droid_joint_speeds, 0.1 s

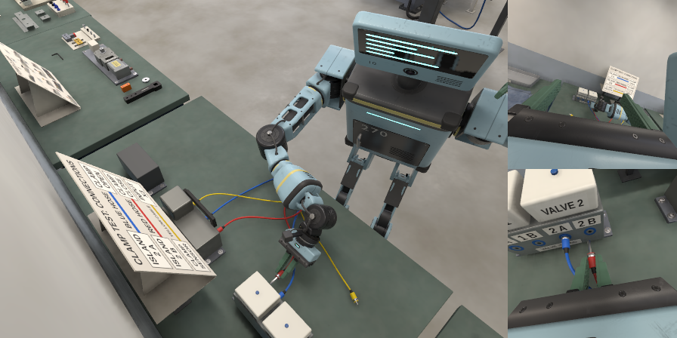R joints 104 16 -86 77 36 -82 82, 692 -104 56, 65 -21 -73, -30 -95 1, 13. L joints 73 99 33 142 -77 63 61, 284 262 523, 92 -37 -7, -36 -92 17, 110. Torso joints 415. Base. Camera 1072 82 1025, -53 -37 -76, -53 85 -4

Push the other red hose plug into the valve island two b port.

[0.01, 0.01, 0.02, -0.05, 0.02, 0.03, -0.05, 1.00, 0.00, 0.00, 0.00, 0.00, 0.00, 0.00, 0.00, 0.00, 0.000, 0.000, 0.000, 0.00]
